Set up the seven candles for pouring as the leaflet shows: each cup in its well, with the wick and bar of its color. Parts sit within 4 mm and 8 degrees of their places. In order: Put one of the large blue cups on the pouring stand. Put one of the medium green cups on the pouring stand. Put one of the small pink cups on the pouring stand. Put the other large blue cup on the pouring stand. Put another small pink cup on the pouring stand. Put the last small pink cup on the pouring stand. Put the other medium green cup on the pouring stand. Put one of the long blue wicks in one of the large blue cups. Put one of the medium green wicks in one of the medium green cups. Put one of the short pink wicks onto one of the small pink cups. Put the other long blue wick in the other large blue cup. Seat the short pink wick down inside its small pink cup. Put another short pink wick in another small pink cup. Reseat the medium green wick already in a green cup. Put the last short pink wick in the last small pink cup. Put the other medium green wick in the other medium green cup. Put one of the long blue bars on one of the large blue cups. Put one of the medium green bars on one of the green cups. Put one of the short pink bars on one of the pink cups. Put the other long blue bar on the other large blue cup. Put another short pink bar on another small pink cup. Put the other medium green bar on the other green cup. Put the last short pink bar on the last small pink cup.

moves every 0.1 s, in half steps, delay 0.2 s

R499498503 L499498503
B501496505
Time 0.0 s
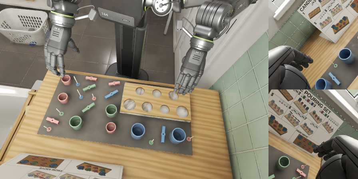C561 R451605329500600500466500406081t513490603i518589604m503589605r489590602l476588586e401565401 L543611321500600500534500594080t513510603i518411604m503410605r489410602l476412586e603575397

B502487517
B505475535
B508463551
B511454562
B512448569
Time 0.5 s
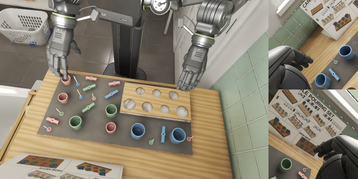C561 R453605327500600500472500404081t513490603i518589604m503589605r489590602l476588586e398565398 L545612326500600500528500596080t513510603i518411604m503410605r489410602l476412586e600574403

B512447571
R503500501 L503500501 B512450568
B510457559
B508466546
B504478530
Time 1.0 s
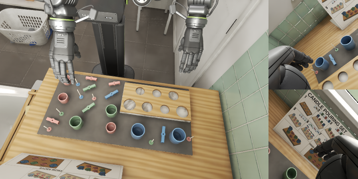C561 R457605323500600500496500400081t513490603i518589604m503589605r489590602l476588586e389565379 L547611344500600500504500600080t513510603i518411604m503410605r489410602l476412586e583575432

hold
hold
hold
hold
hold
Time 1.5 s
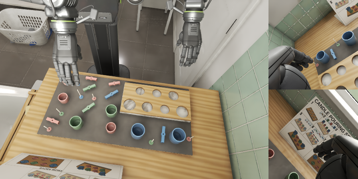C561 R459605322500600500503500400081t513490603i518589604m503589605r489590602l476588586e386565371 L547611349500600500497500600080t513510603i518411604m503410605r489410602l476412586e575575442

hold
hold
hold
hold
hold
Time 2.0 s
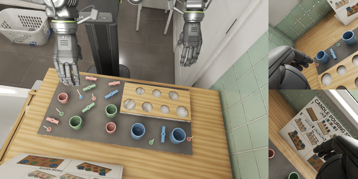C561 R459605322500600500503500400081t513490603i518589604m503589605r489590602l476588586e386565371 L547611349500600500497500600080t513510603i518411604m503410605r489410602l476412586e575575442

hold
hold
hold
Li501500500r500509501l500502501
Lm501500500r500536496l502520506
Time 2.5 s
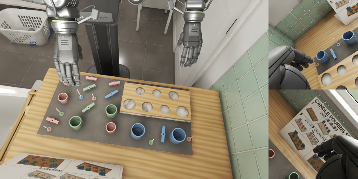C561 R459605322500600500503500400081t513490603i518589604m503589605r489590602l476588586e386565371 L548611349500600500497500600080t513510603i518411604m503410605r489410602l476412586e575575442

Li502500500m502500500r502554473l505545497
Lr502544457l506551473
Lr502520462l503532461
Ll502510471
Ll500500486
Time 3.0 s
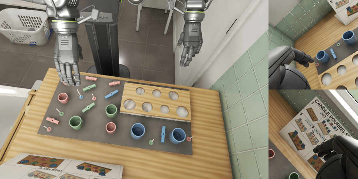C561 R460605322500600500503500400081t513490603i518589604m503589605r489590602l476588586e386565371 L548611349500600500497500600080t513510603i520411604m505410605r491467569l482465573e575575442

Lr500499496
L503498501l500499498
L518500497497496505500l500500499
L544504486493492511500
L576514474489486520500e525568501
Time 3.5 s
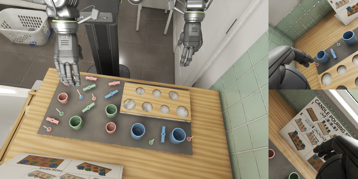C561 R460605322500600500503500400081t513490603i518589604m503589605r489590602l476588586e386565371 L548611349500600500497500600080t513511603i520411604m505410605r491466556l482467551e575575442

L605534459486480528500e531596492
L619562444487478533500e533624471
L615596425490480535500e530642447
L591630403494488533500e518652415
L552652377499496525500e498646379
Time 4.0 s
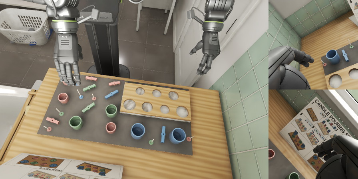C561 R460605322500600500503500400081t513490603i518589604m503589605r489590602l476588586e386565371 L565617341483598492486506599080t513511603i520411604m505410605r491466556l482467550e580588442

L504660356504506513500e476622350
L459646341508516500500e455584330
L424616335508524485500e437544318
L409576342508528470500e423510327
L412536358504528459500e417484340
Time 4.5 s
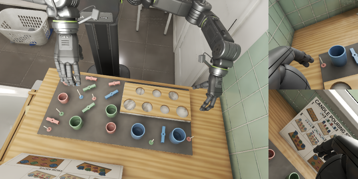C561 R460605322500600500503500400081t513490603i518589604m503589605r489590602l476588586e386565371 L571646316469595494486501599080t513511603i520411604m505410605r491466556l482467550e579615419

L425502381501526456500e419464366
L444480407497520457500e429460399
L463470434496514466500e444464429
L479474460497508476500e462470453
L488484481498504486500e478486476
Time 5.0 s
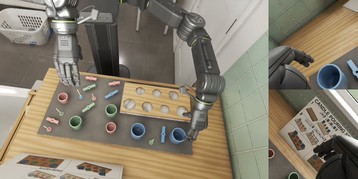C561 R459605322500600500503500400081t513490603i518589604m503589605r489590602l476588586e386565371 L557652290492600501504499600080t513511603i520411604m505410605r491466556l482467550e564613389

Le489494491
hold
hold
hold
L499498503
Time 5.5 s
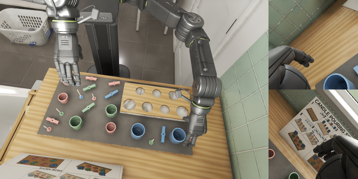C561 R460605322500600500503500400081t513490603i518589604m503589605r489590602l476588586e386565371 L555650286500600500507500600080t513511603i520411604m505410605r491466556l482467550e560609384

hold
R497490503 L499506503500502500500t500496501i500507501m500504500
R492470507498504501500e505480515 L497522505500508500500m500505500
R487444512496508501500e506456532 L497540505500514500500t500496501m500505500
R481416519494512502500e510432551 L498552507500514500500t500496501i500501500m500501500
R477394522492514502500e514420565 L497548505t500493501i500503500m500502500r500500499l501500499
R474382525492516502500e519414576 L497534505t500499500i500501500m500501500r501500500l501500500
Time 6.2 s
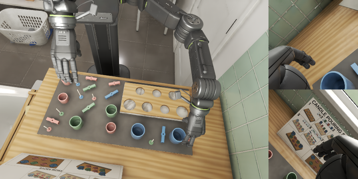C561 R459600323500600499501499400081t513490603i518589604m503589605r489590602l476588586e386562373 L556654287500600500511500599077t513506604i520418605m505415605r491466556l482467550e560611384

R472376525490518503500e526416582 Lt500497500i500502500m500503500r500500499
R472374525490518503500e532422589 L497504503t500501499i500498500r500500501
R472374525490518503500e539428591
R472374525492518502500e546436593
R474382523492516502500e550446587
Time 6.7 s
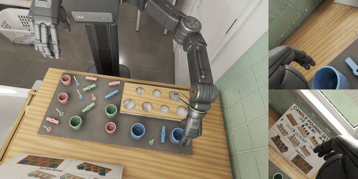C561 R454577327497600494489494401081t513490603i518589604m503590605r489590602l476588586e390546388 L556660287500600500514500599071t513502605i520419605m505418605r492466556l482467550e560614384

R477398520492514502500e550460574
R482424516494510502500e543474556 Lr500500499
R488454510e529486533
hold
hold
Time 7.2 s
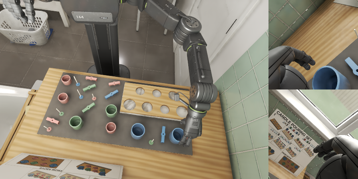C561 R450557330495599490480489403081t513490603i518589604m503590605r489590602l476588586e398535404 L556660287500600500514500599072t513503604i520418605m505418605r492466556l482467550e559614384

hold
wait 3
R497498505 L497496503
R495498506 L495496506
hold
hold
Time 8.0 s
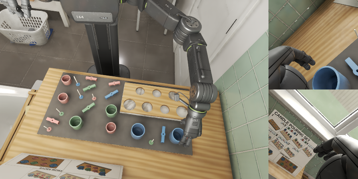C561 R449555330495599490479489403081t513490603i518589604m503590605r489590602l476588586e400534406 L555660287500600500514500599072t513503604i520418605m505418605r492466555l482467550e559614384

L497496503
hold
hold
L493514498497500499500
L487530493
L487542493
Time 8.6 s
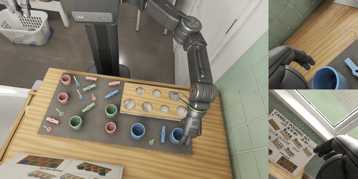C561 R449555331495599490479489403081t513490603i518589604m503590605r489590602l476588586e400534407 L555659287500600500514500599072t513503604i520418605m505418605r492466555l482467550e560614385

L491540497
L496526501
hold
hold
hold
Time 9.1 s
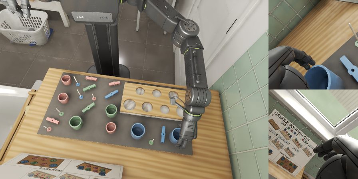C561 R449555331495599490479489403081t513490603i518589604m503590605r489590602l476588586e400534407 L554666286500600500514500599072t513503604i520418605m505418605r492466555l482467550e558617384

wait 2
Lt500493500i500505500m500505500
R497498503
Lt500494500i500505500m500505500
Lt500494500i500505500m500505500
Lt499493500i500505500m500505500
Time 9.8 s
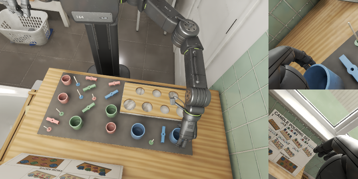C561 R449555331495599490479489403081t513490603i518589604m503590605r489590602l476588586e400534407 L554667286500600499514500599063t513498604i520422605m505422605r492466555l482467550e558617384

Li500505500m500505500
Lt500501500i500501500m500505500
Lt500493500i500503500m500503500l500500499
Lt501479498i499509500m500508499r500500498l500500498
Lt503466493i499515499m500513497
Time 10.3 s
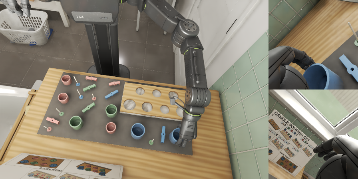C561 R449555331495599490479489403081t513490603i518589604m503590605r489590602l476588586e400534407 L554667286500600499514501599054t513494604i520427605m505428605r492466555l482467550e558617384

Lt503466492i499517499m500516497r500500497l501500498
Lt503466491i499519498m500518496l501500498
Lr500500498
Lr500500498l500500498
L493486504r500500498l500500498
L487462510500502500500
L464442526r500500498l500499498
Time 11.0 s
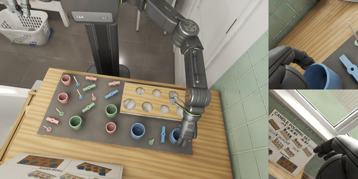C561 R449555331495599490479489403081t513490603i518589604m503590605r489590602l476588586e400534407 L554667286500600499514501599050t513490605i520427605m505428605r492466551l483467547e558617384

L435434547500502500500
L406440567500504500500e540472542
L386452579500506500500r500499499l500499499e539472544
L378466586501506502500
L375476589503508501500
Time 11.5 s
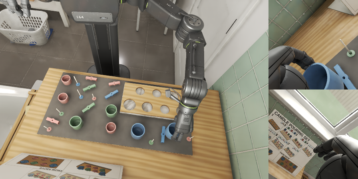C561 R449555331495599490479489403081t513490603i518589604m503590605r489590602l476588586e400534407 L546658291501600499515501599050t513490605i521427605m505428605r492467549l482466544e563613388

L375480589503508501500
L373484590503508501500r499499499l500499499
L373488590503508501500
L373496590
L390512578503506501500
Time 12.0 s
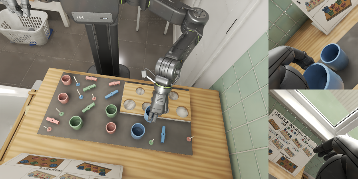C561 R449555331495599490479489403081t513490603i518589604m503590605r489590602l476588586e400535407 L523653308501600499520501598050t513490605i521427605m505428605r492465548l482465543e568610394

L418532559
L449540537
L473530521
hold
hold
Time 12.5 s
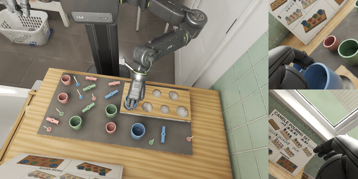C561 R449555331495599490479489403081t513490603i518589604m503590605r489590602l476588586e400535406 L503656322501600500523500597050t513490605i521427605m505428605r491465547l482465543e567612393

hold
hold
L498506501
L500514500
L501520502
L501522502
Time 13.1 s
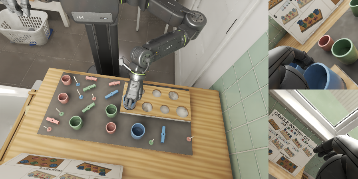C561 R449555331495599490479489403081t513490603i518589604m503590605r489590602l476588586e400535407 L502658323500600500523500597050t513490605i521427605m505428605r491465547l482465543e567613393

L501522502e500500500
L499518503e500500500
L498514501t504466491i497518498m500517496r500499500
hold
hold
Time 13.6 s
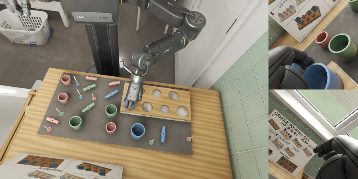C561 R449555331495599490479489403081t513490603i518589604m503590605r489590602l476588586e400535407 L502662323500600500523500597050t513491604i521428605m505429605r491465547l482465543e567614393

hold
Lt501482498i499509500m500508499
L498500501t499500500i501500500m500501500
Lt500501500i500499500m500499500
Lt500501500i500498500m500498500
L499498503t500501500i499498500m500498500
L497492503t500502500i500497500m500497500
L494470502t500510499i500492500m500492500r500502502l500501503
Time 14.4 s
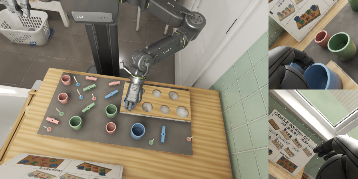C561 R449555331495599490479489403081t513490603i518589604m503590605r489590602l476588586e400534407 L502663322500600500523500597055t514494605i520426605m505427605r491464547l482465542e567615393

L487446498500502500500t499509500i500492500m500492500r500502503
L455436485500510500500t499505500i500496500m500496500r500501505l501502505
L422444470500518500500i500501500r500500504l500501503
L393478458500526500500m500501500r500500502l500500502
L385512454498528501500t500499500r500500502l500500501
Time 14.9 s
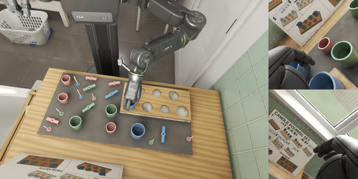C561 R449555331495599490479489403081t513490603i518589604m503590605r489590602l476588586e400534407 L499656321500600500525500597072t513503604i520418606m505419605r491466551l482467547e566613391

L409544463498522501500l500500501e436518442
L442558480r500500502l500500501e458524467
L473548494l500500501
L490530501r500500501
Lr500500501
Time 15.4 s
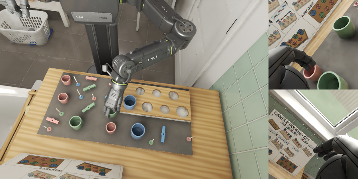C561 R449555331495599490479489403081t513490603i518589604m503590605r489590602l476588586e400534407 L482660314500600500539500592069t513502605i520419606m505420605r492466554l481467549e554614379

Ll501500501
hold
hold
Ll500501500
L499500503
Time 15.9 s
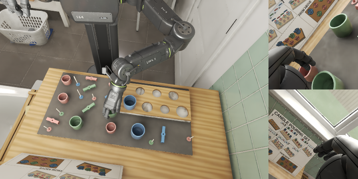C561 R449555331495599490479489403081t513490603i518589604m503590605r489590602l476588586e400534407 L481663314500600500539500592069t513502605i520419606m505420605r492466555l482467550e553616378

L499512503
L498528501
L498536501
L498536501
L499524503
hold
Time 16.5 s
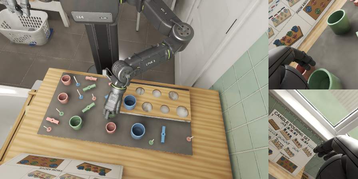C561 R449555331495599490479489403081t513490603i518589604m503590605r489590602l476588586e400534407 L481667314500600500539500592069t513502605i520419606m505420605r492466555l482468550e552618379

hold
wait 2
Lt500495500i500504500m500505500
hold
Lt500495500i500504500m500505500
Lt500495500i500504500m500505500
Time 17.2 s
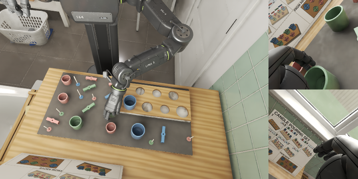C561 R449555331495599490479489403081t513490603i518589604m503590605r489590602l476588586e400534407 L481670314500600500539500592067t513501605i520420606m505421605r492466555l482468550e552619379

Lt500495500m500505500
Lt500496500i500504500m500505500
Lt500496500i500504500m500505500
Lt500496500i500504500m500505500
Lt500496500i500504500m500505500
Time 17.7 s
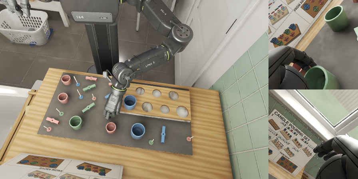C561 R449555331495599490479489403081t513490603i518589604m503590605r489590602l476588586e400534407 L481670314500600500539500592052t513493605i520427606m505429605r492466555l482468550e552619379

Lt500501500i500504500m500500499
Li500504500
Lt499500500i501500500m500501500
Lt500486499i500505499m500507499r500500499
Lt502473495i499511498m500513497r500500497l501500498
L499484503t503465491i498516497m500516495
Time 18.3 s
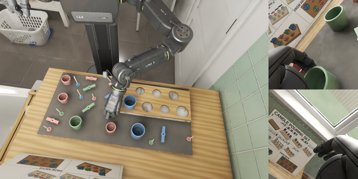C561 R449555331495599490479489403081t513490603i518589604m503590605r489590602l476588586e400534407 L481670314500600500539500592048t513493605i520432606m505432605r492466555l482468550e552619379

L498456501t503467491m500516495
L503420501t503466491i498517497m500518495r500500498l501500498
L512390505r500500498
L536380508499496498500r500500498l500500498
L569386514499492498500e541446531
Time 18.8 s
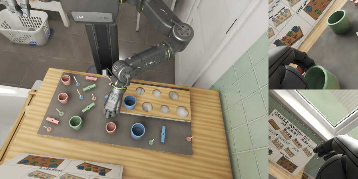C561 R449555331495599490479489403081t513490603i518589604m503590605r489590602l476588586e400534407 L481665313500600500539500592043t513489605i520433605m505433605r492466552l483468548e553617379

L600410519502488499500t503466490r500500498l500500498e558452551
L624438522502484499500
L637468524502482499500
L644494524500480500500m499518495r500499498l500499499
L635526523500482500500
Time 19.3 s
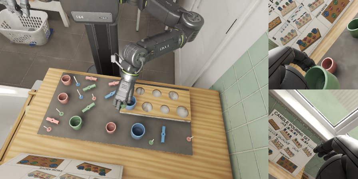C561 R449555331495599490479489403081t513490603i518589604m503590605r489590602l476588586e400534407 L495645316500600500534500594043t513489605i520433605m506433605r492466550l482467545e561608386

L615560521500486500500
L583584516
L549592510
L521576506
L507546502
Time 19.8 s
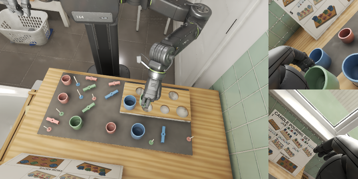C561 R449555331495599490479489403081t513490603i518589604m503590605r489590602l476588586e400534407 L520651319500600500524501597043t513489605i520433605m504433605r492465548l482466544e572610401

hold
L499504503
hold
hold
L497506503
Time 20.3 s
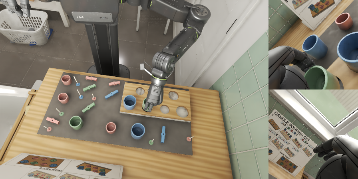C561 R449555331495599490479489403081t513490603i518589604m503590605r489590602l476588586e400534407 L523661320500600500523500597043t513489605i520433605m504433605r492465548l482466544e573613403

L497514503
L497522503
L497524503
L497522503
L497516503
L499510503e499496498
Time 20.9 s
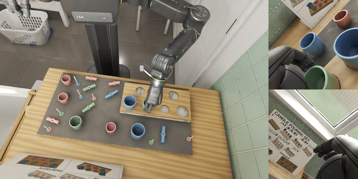C561 R449555331495599490479489403081t513490603i518589604m503590605r489590602l476588586e400534407 L523664320500600500523500597043t513489605i520433605m504433605r492465548l482466544e573614403

hold
hold
hold
Lt501467491m501518495r500499499l500499499
hold
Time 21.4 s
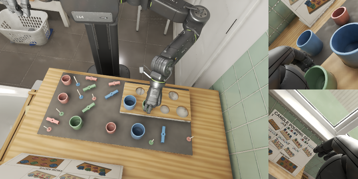C561 R449555331495599490479489403081t513490603i518589604m503590605r489590602l476588586e400534407 L523666320500600500523500597043t513489605i520433605m504433605r492465548l482466544e573614403

Lt500482497i499509499m500509498
L499500503t501500500i499500500m499500500r500501501l500501501
Lt501501500i500499500m499499500
Lt501501500i500498500m500499500
L499498503t500501500i500498500m500498500
